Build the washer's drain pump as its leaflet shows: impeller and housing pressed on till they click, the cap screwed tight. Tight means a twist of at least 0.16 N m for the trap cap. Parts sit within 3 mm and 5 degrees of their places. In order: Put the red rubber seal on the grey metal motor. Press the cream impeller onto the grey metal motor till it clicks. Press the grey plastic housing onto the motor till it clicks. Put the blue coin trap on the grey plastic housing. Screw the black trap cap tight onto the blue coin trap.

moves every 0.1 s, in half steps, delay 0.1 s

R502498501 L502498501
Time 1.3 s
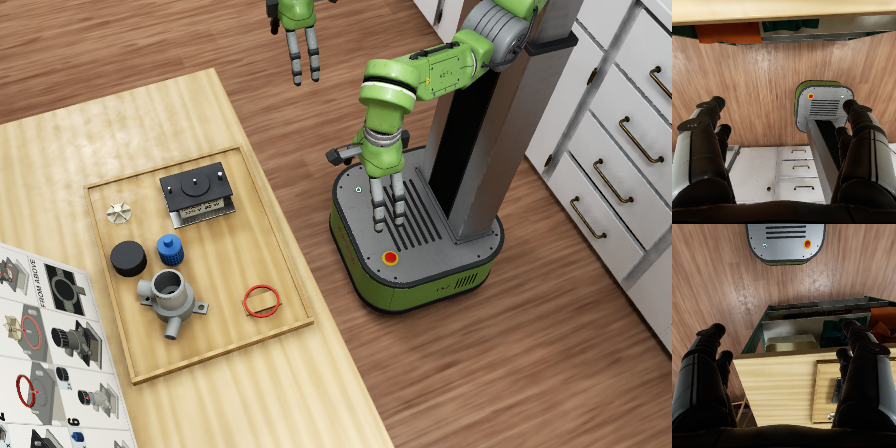C558 R491740507500600500535500406126t518426647i518574647m482574647r482426647e537705563 L529739425500600500465500594126t518574647i518426647m482426647r482574647e579699479

hold
Le497512497
hold
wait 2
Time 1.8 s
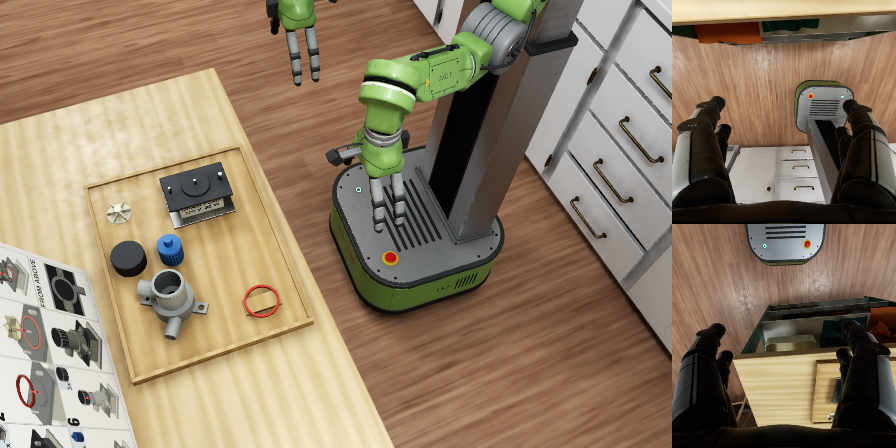C558 R492740507500600500535500406126t518426647i518574647m482574647r482426647e537705563 L529740425500600500465500594126t518574647i518426647m482426647r482574647e578700479

hold
B501501502
B507504512
R502500501 B515510526
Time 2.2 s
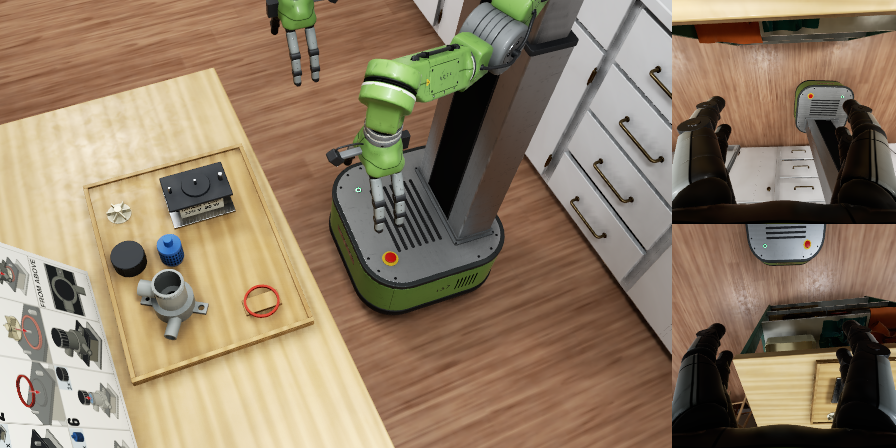C558 R492739507500600500535500406126t518426647i518574647m482574647r482426647e537705563 L529739424500600500464500593126t518574647i518426647m482426647r482574647e578700479

B524516542
B532521555
B538526566
B541529572
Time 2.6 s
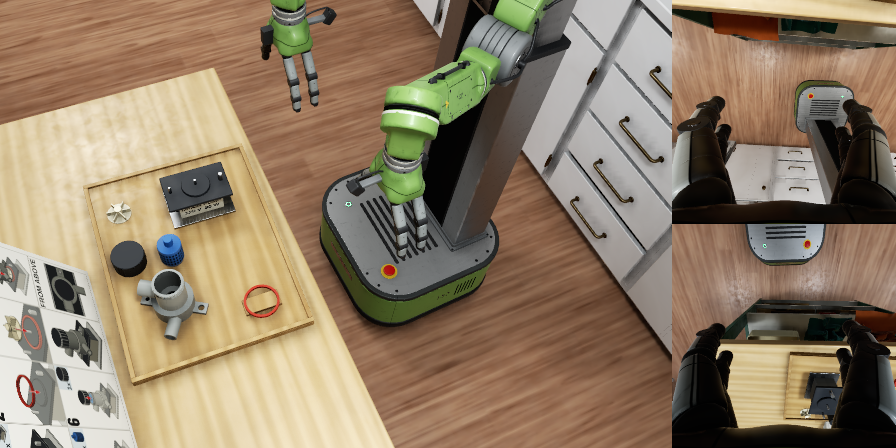C558 R489739485500600500547500412126t518426647i518574647m482574647r482426647e528705549 L537739408500600499452501588126t518574647i518426647m482426647r482574647e578700470

B542530575
B541529573
B538527568
B533523559
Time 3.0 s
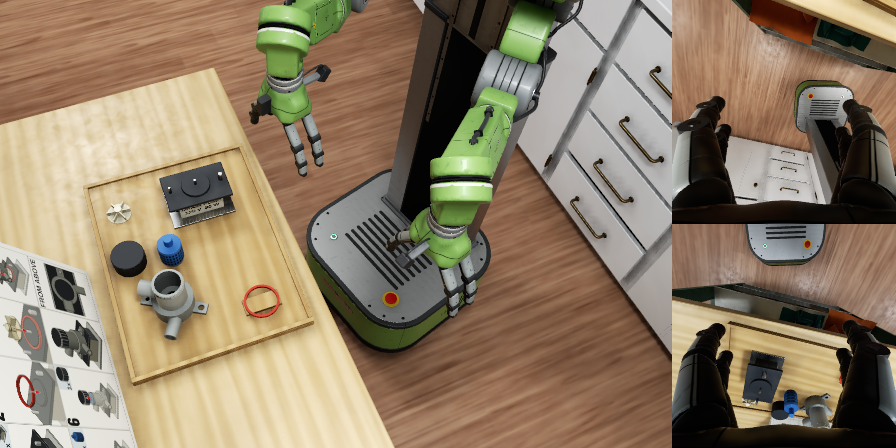C558 R491740447500600500565500424126t518426647i518574647m482574647r482426647e516705519 L553740382500600500435500576126t518574647i518426647m482426647r482574647e581700453

B526518548
B518512533
B509506517
hold
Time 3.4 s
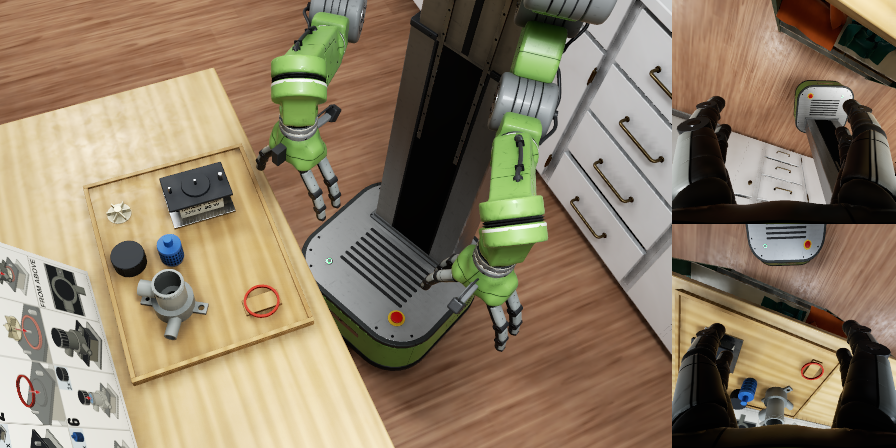C558 R496740426500600501574501432126t518426647i518574647m482574647r482426647e512705498 L567740369500600500426500567126t518574647i518426647m482426647r482574647e586700442

hold
hold
hold
hold
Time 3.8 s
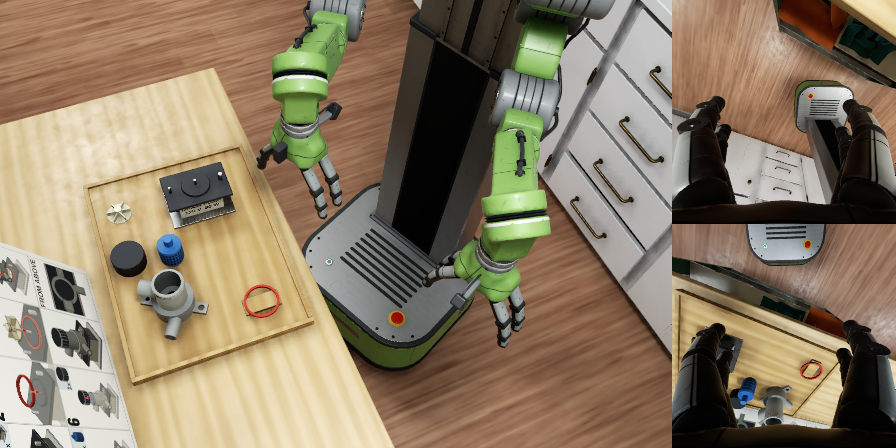C558 R496739427500600500574500432126t518426647i518574647m482574647r482426647e511705497 L567739371500600500426500567126t518574647i518426647m482426647r482574647e586700441

hold
hold
hold
hold
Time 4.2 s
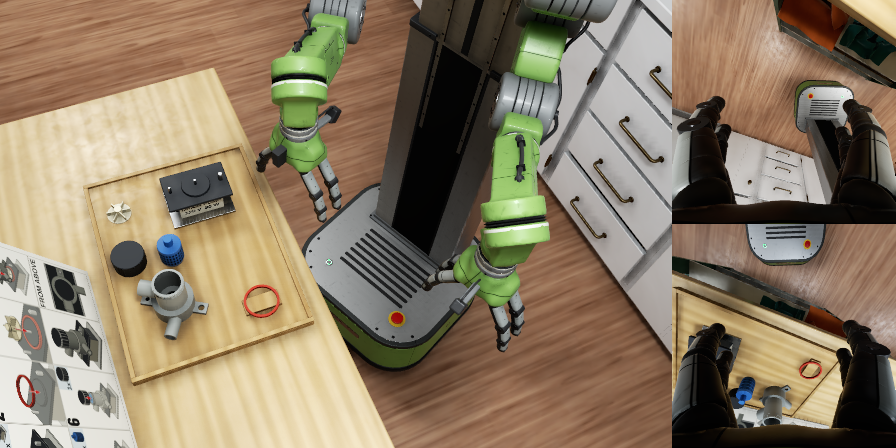C558 R496740426500600500574500432126t518426647i518574647m482574647r482426647e511705497 L567740370500600500426500567126t518574647i518426647m482426647r482574647e586700441

R493506486500504500500t500504500i500496500m500496500r500504500
R485516462500506500500t500509500i500491500m500491500r500509500e491504464
R478530435500510500500t500512500i500488500m500488500r500512500e486500444
R472538417498514499500t500510500i500489500m500489500r500511500
